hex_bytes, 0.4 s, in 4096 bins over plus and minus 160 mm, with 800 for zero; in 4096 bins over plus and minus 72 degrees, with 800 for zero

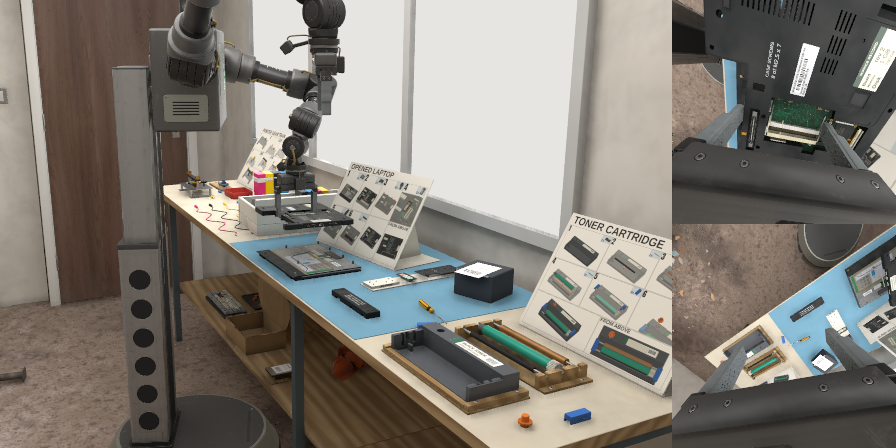R -27 135 1652, 0 100 0, -10 0 100, 110. L -124 507 2218, 0 100 -1, 92 1 38, 105. Base. Camera 1457, 0 24 97, 100 0 0

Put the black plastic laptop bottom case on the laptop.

80080080080080080000054E767A338068047C923E800800800
